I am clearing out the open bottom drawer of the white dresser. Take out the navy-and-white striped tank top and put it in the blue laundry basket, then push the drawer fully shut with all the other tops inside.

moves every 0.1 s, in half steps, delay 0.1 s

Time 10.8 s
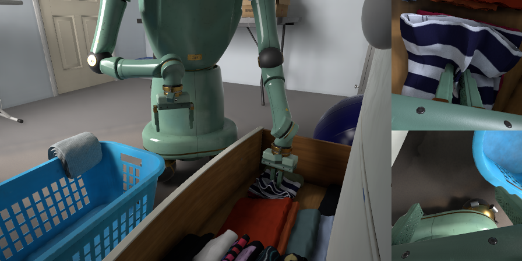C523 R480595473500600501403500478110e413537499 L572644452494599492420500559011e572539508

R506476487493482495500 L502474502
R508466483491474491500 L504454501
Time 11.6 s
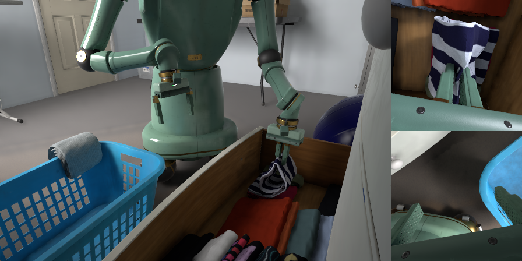C523 R484581465514598490419505442110e407533491 L574616451494599491419500559011e575541524

R511456476486466488500 L504380497496512499500
R511456478487466490500 L502382500494516499500
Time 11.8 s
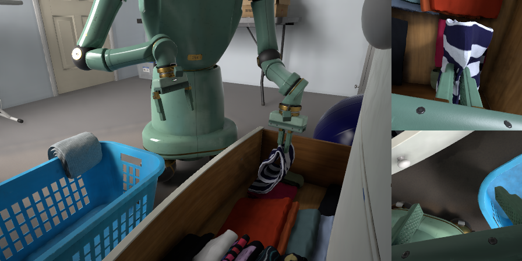C523 R485576463520597487427506432110e405531488 L574604450494599491421501561011e575541527

R511456478488464489500 L500380500492518499500
R511456478488464487500 L498380500494520499500
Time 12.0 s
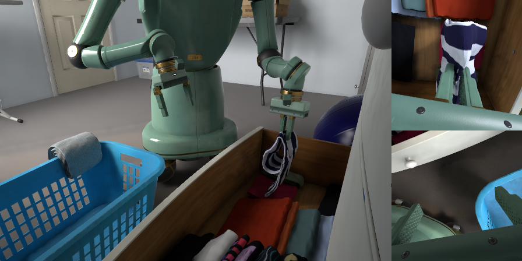C523 R486572461525596485436505423110e403529485 L574592450493599488425503566011e575541529

R511456478488466487500 L496382503494520499500
R511456478487466490500 L488382502492522499500
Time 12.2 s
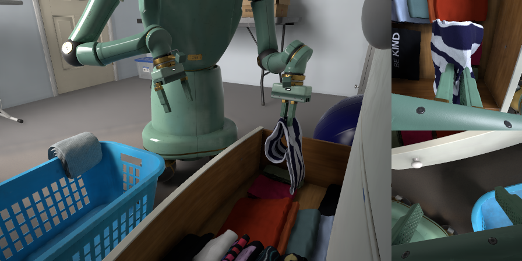C523 R487567458532594485447504415110e401527481 L573580450493599486430505571011e576541529

R511456478487466490500 L478384501490524499500e507498475
R511456478486466488500 L457392496490526499500e548486465
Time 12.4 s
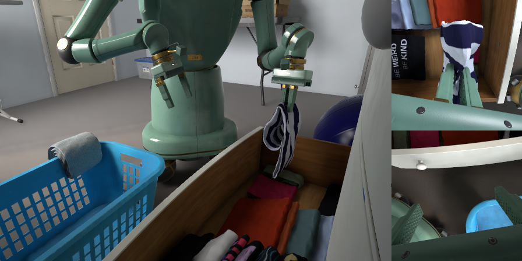C523 R489563456537592485458501409110e399524478 L572568451492598483435507576011e575541527

R511454478488466487500 L437402494490526499500e589470456
R511456480488466489500 L417420495490526499500e593462443
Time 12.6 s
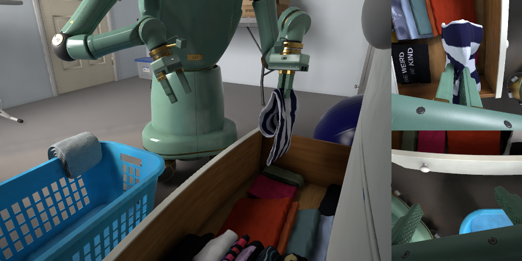C523 R490558454543589485470498405110e397522475 L567557450491598481442511581010e579540524

R511456480488464489500 L403440497490526501500e572462432
R511454480486464488500 L391462497490524501500e540468426
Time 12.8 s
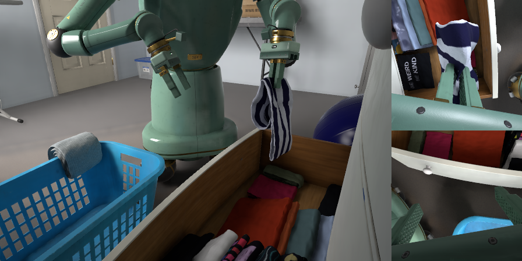C523 R491554452547587487482495402110e395518472 L558550450490597478449514585010e589536518

R509454481486466488500 L384476495490522501500e512472424
R510454483488466487500 L382488494492522501500e478486430
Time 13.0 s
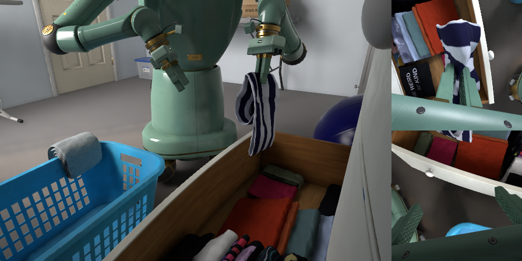C523 R492549449553584489495491401110e393515469 L546547449488596476456517588010e593533511

R509456481488466489500 L382494494492520501500
R509458481488468489500 L394498494492518501500
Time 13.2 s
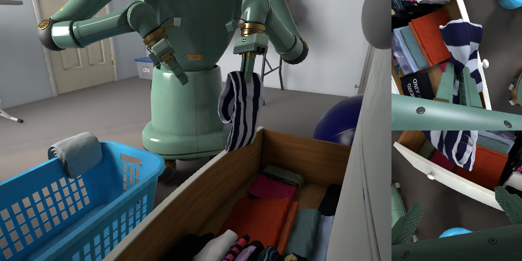C523 R493544447557582493506487401110e392512467 L535547448486596475463519591010e592531503

R508462485488470489500 L411496496492514501500
R506468487491476491500 L431496497494512503500
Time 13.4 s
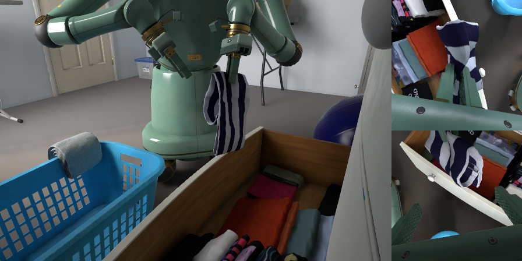C523 R494540445561579496517482403110e392510464 L524547447485595473468521592010e584532498

R505476491493482493500 L449496499496508501500e458508491
R503486496496490497500 L472496500498506500500
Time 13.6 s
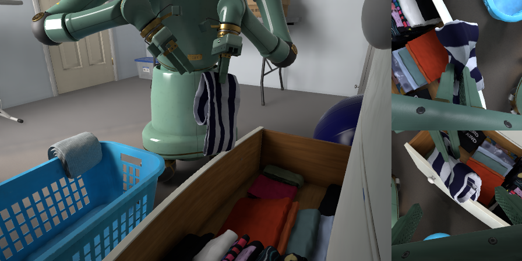C523 R495537444563577499524478405110e391508463 L518547447483595472471522593010e579532496

hold
hold
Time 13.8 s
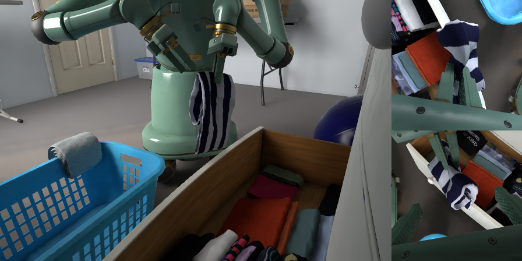C523 R495536444564577500527477407110e391507462 L515547447483595472472522593010e576533496

hold
hold
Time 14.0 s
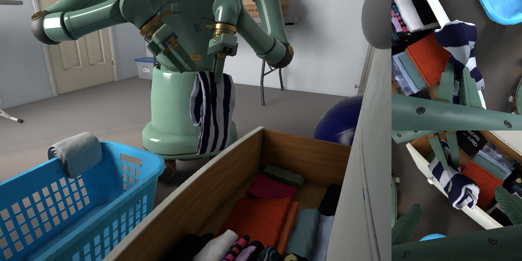C523 R495536444564577500527477407110e391507462 L515547447483594472472522593010e576533496

hold
hold
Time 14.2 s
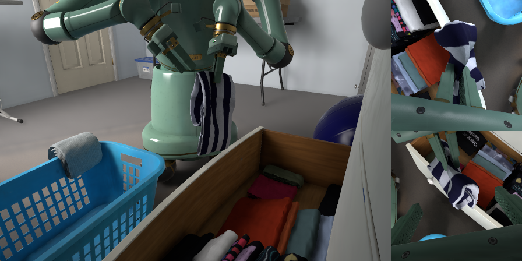C523 R495536444564577500527477407110e391507462 L515547447483594472472522593010e576533496

L500498502
hold
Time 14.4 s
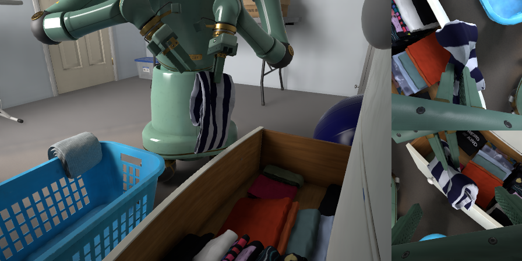C523 R495536444564577500527477406110e391507462 L515547447483594472472522593010e576533496

hold
hold
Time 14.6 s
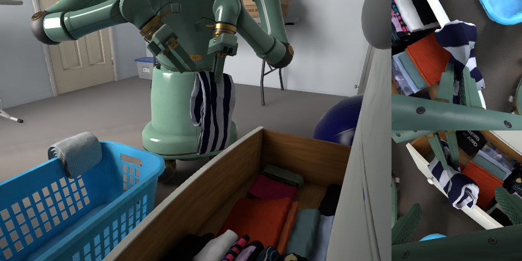C523 R495536444564577500527477406110e391507462 L515547447483594472472522593010e576533496

hold
hold
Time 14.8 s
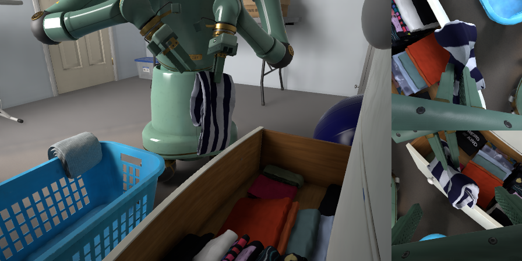C523 R495536444564577500527477406110e391507462 L515547447483594472472522593010e576533496

hold
hold
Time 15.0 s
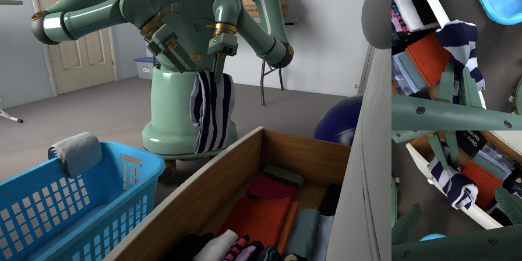C523 R495536444564577500527477406110e391507462 L515547447483594472472522593010e576533496

hold
hold
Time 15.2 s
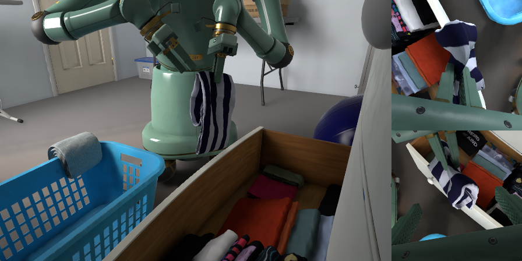C523 R495536444564577500527477406110e391507462 L515547447483594472472522593010e576533496

hold
hold
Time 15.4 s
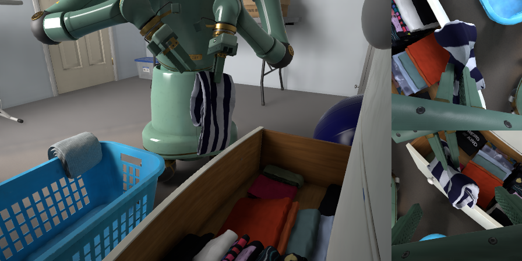C523 R495536444564577500527477406110e391507462 L515547447483594472472522593010e576533496

hold
hold
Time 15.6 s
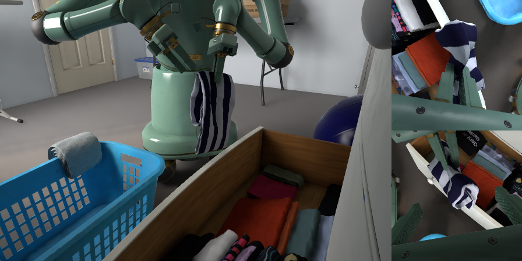C523 R495536444564577500527477406110e391507462 L515547447483594472472522593010e576533496

hold
hold
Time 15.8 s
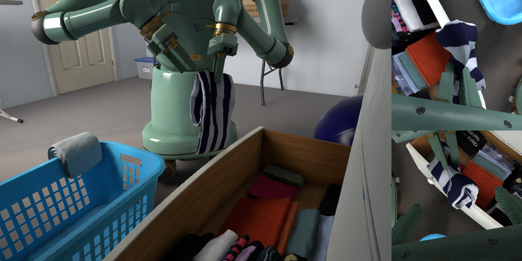C523 R495536444564577500527477406110e391507462 L515547447483594472472522593010e576533496

hold
hold
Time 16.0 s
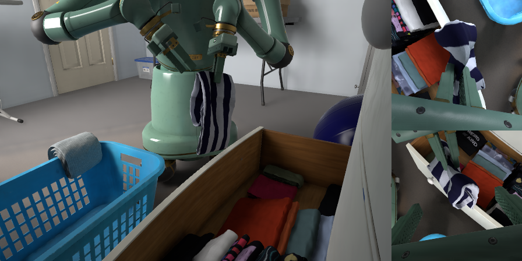C523 R495536444564577500527477406110e391507462 L515547447483594472472522593010e576533496

hold
hold
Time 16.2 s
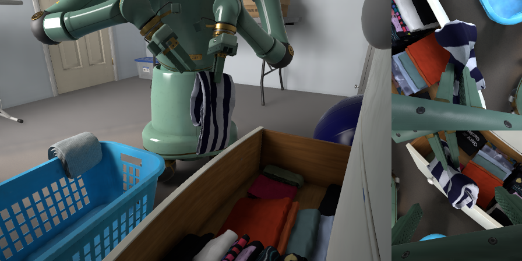C523 R495536444564577500527477406110e391507462 L515547447483594472472522593010e576533496

hold
hold
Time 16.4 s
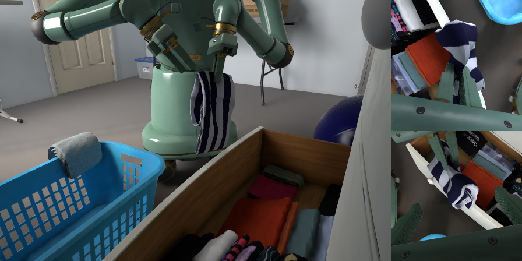C523 R495536444564577500527477406110e391507462 L515547447483594472472522593010e576533496

hold
hold
